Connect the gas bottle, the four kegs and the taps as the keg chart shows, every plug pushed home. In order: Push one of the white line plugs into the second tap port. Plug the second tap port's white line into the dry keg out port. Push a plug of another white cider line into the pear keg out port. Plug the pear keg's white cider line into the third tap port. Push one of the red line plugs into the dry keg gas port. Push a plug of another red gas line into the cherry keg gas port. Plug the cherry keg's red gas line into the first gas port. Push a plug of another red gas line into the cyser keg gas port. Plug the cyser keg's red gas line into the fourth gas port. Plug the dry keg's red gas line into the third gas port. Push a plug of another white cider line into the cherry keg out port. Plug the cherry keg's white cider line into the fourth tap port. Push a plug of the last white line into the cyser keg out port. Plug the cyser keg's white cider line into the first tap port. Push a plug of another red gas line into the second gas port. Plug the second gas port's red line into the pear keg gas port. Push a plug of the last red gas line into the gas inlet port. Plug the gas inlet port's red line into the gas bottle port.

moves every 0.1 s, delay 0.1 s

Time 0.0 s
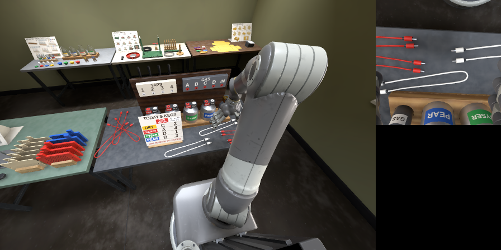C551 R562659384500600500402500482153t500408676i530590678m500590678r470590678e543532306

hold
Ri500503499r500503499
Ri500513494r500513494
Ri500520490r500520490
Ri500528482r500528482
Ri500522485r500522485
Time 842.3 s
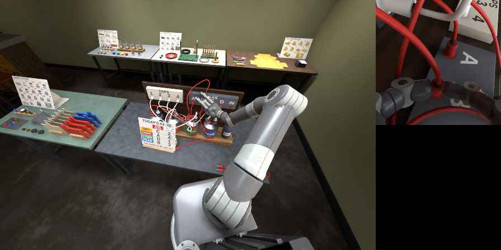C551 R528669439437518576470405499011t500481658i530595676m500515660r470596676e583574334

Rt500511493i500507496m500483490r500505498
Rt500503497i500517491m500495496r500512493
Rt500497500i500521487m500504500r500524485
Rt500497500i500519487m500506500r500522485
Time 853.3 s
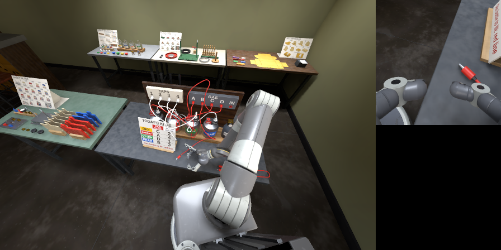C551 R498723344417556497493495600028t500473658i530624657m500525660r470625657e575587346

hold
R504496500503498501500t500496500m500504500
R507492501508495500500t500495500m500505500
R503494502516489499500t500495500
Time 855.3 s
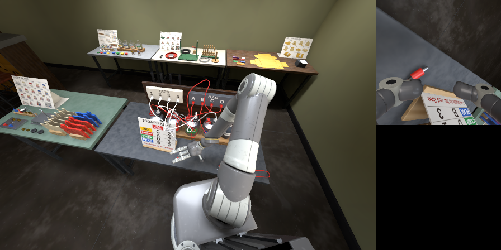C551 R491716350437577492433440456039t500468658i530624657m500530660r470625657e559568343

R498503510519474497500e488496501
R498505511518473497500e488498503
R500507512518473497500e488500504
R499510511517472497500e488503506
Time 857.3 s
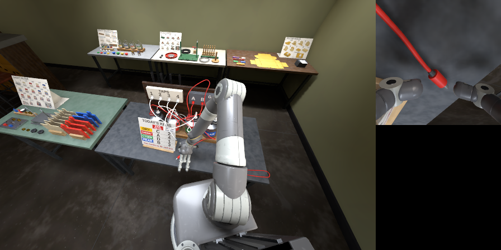C551 R483736361461592492518499402039t500468658i530624657m500530660r470625657e540579353

R496511499
R499509500
R500508500
R500504500
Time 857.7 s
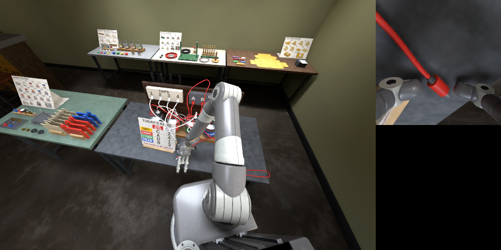C551 R480741361462592493518500402038t500468657i530624657m500530660r470625657e539585356

Rt500505501m500496501
R500503500t500506501
Rm500496501
Rm500496501
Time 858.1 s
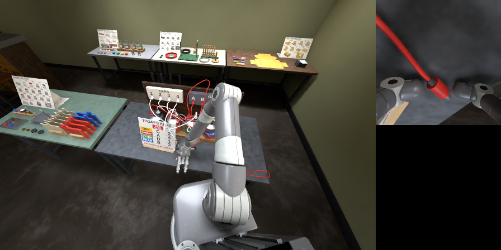C551 R480741361462592493518500402033t500471657i530624657m500527659r470625657e539585356

Rt500502501m500496501
Rm500496501
Rt500502501m500496501
Rt500503501m500496501
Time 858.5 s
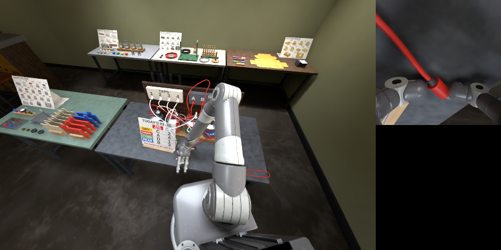C551 R480741361462592493518500402025t500474657i530624657m500523659r470625657e539585356

Rm500496501
Rt500503501m500496501
Rt500500499m500497499
Rt500505497i500497503m500489494r500497503
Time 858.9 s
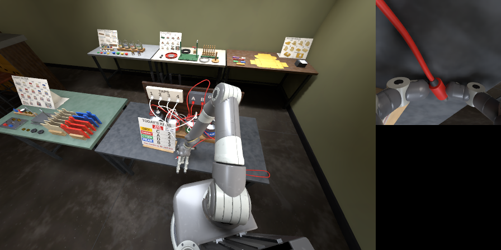C551 R480741361462592493518500402019t500477657i530624657m500519660r470625657e539585356

Rt500510494i500493506m500482489r500493506
Rt500512494i500491507m500481489r500491508
Rt500513495i500492506m500482490r500492506
Rt500511497i500492506m500484492r500492506
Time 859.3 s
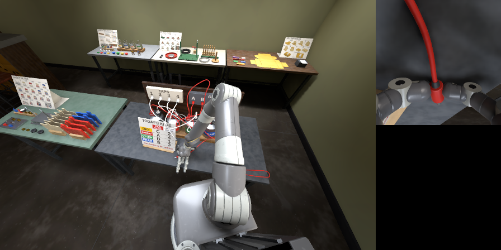C551 R480742361462592493518500402012t500480655i530617664m500514657r470618663e539585356

Rt500509498i500492505m500485493r500492505
R500502499t500510497i500492505m500483491r500497502
Rt500511495i500492505m500480489
Ri500492505r500503498
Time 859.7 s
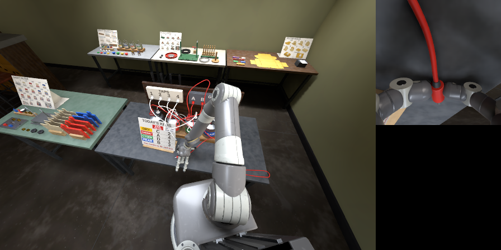C551 R480742361462592493517500402011t500480655i530610668m500515658r470605672e539585356

Ri500492505
Ri500492505
R500502500
R500498500i500492505
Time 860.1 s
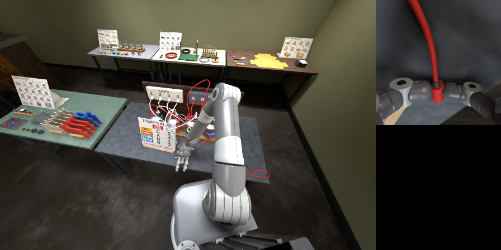C551 R480742361462592493517500402011t500480655i530609669m500514658r470605672e539585356

R500494501
R500488502i500492504
R500482502
R500478500
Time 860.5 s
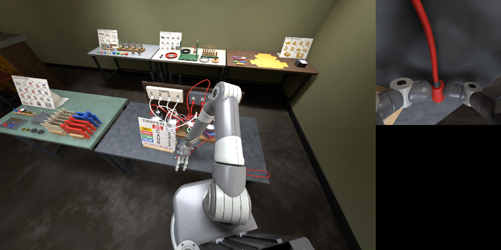C551 R480738361462592493517500401011t500480656i530602673m500515659r470605672e538580354

R500477500t500510496i500494503m500482489r500503498
R500479500t500506498i500493503m500487493r500502499
R500483500t500503500i500493503m500492496
R499490500i500497501
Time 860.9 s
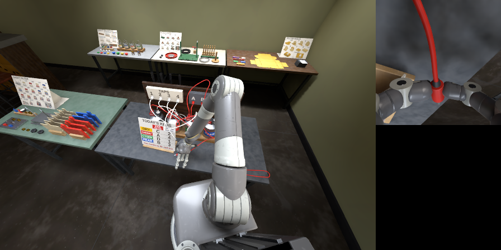C551 R480730361462592493517500402011t500480656i530596676m500515659r470605672e536573350

Rt500504498
Ri500501500r500501499
Rt500507498m500490495
R501499500
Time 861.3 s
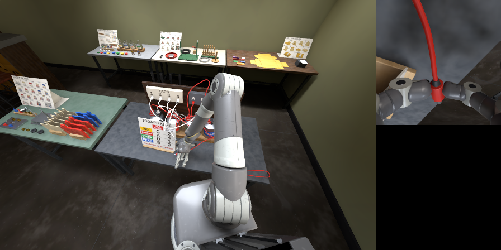C551 R480727361462592493517500402012t500479657i530593677m500515659r470606671e535570349

R502497500501500499500t500507498r500498501
R503493500501500498500r500496502
R505488500503501496500
R507484501506502493500i500501499m500489494r500496502
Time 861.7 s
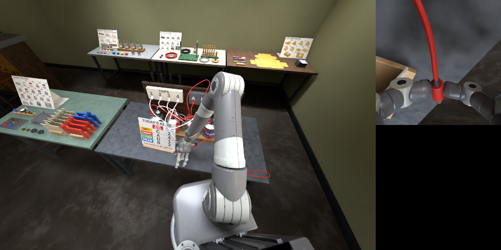C551 R481726360463593494518501402012t500480658i530594677m500515660r470605672e534568348

R508481502508502491500r500496502
R510477505509503491500t500507497m500488494r500496502
R512472508512504489500r500496502
R515468510514504488500t500506497m500489494r500497501
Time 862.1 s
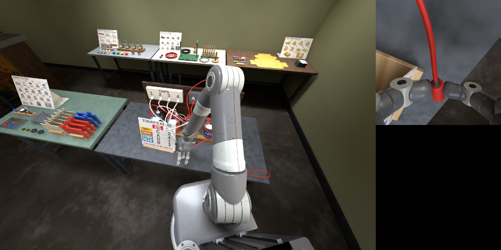C551 R485717362474596506515510402012t500480658i530594676m500515660r470600674e528557339

R517464512517505486500t500508497m500487493
R520462515518506485500t500509495m500484491r500498501
R520464516517505484500t500511495m500482490r500497501e469477460
R520467516516504482500t500512494m500480488e473484467
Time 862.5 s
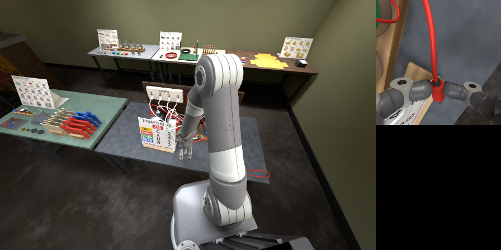C551 R493702368494595530511531405012t500480657i530595676m500515660r470597675e516542322

R521468518515503479500t500513493m500478486
R520469519513503477500t500513493m500477486
R520471520510503475500
R521474520508502473500
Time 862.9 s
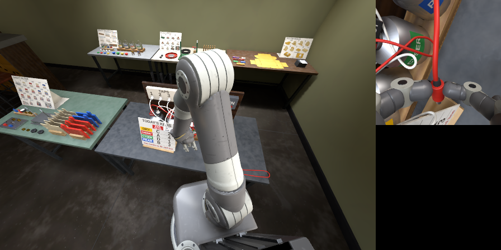C551 R503687376522584550519546413011t500481657i530595676m500515660r470594676e506537310

R521477520507501472500
R521479521506501472500
R522482523505501472500
R524484525505500472500
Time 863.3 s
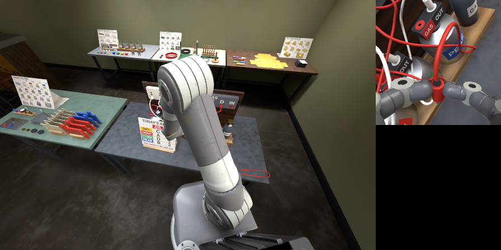C551 R513676385552564556536543417011t500481657i530595676m500515660r470594676e496541310

R527486528504499472500
R530489532503499474500
R534494537499498480500
R536498540495497486500
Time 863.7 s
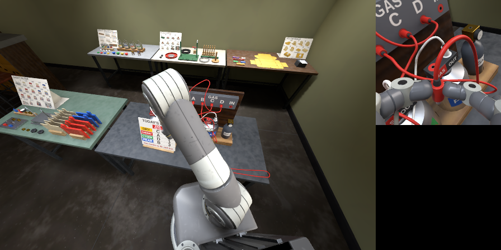C551 R525669397572537559551529419011t500481657i530595676m500515660r470594676e483553317

R534503539494497491500
R528507535495497495500
R519507526497497497500
R512506516
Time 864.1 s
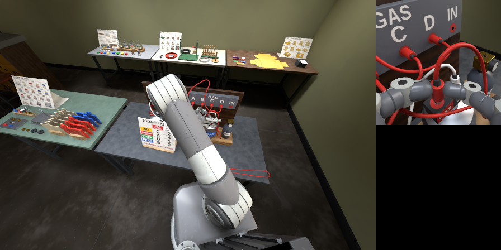C551 R539669413575531559557514419011t500481657i530595676m500515660r470594676e484561327

R505504507
R501502502t500511494i500499501m500479487
Rt500508496i500497501m500484491r500498501
Rt500505498m500489494
